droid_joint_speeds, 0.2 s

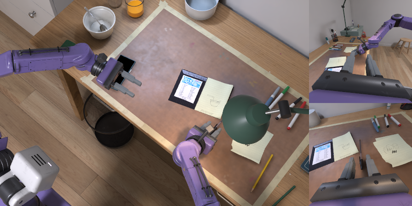R joints 105 40 60 101 18 57 75, 674 -165 46, 84 3 -55, 4 -100 1, 34. L joints 133 50 41 100 39 -51 79, 550 93 231, 17 -97 -19, -97 -13 -21, 34. Torso joints 566. Camera 63 -437 1605, 32 29 -90, 65 -76 -2

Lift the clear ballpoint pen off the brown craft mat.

[-0.18, -0.11, 0.01, -0.21, -0.05, -0.10, 0.12, 0.64, 0.00, 0.00, 0.00, 0.00, 0.00, 0.00, 0.00, 0.63, 0.000]
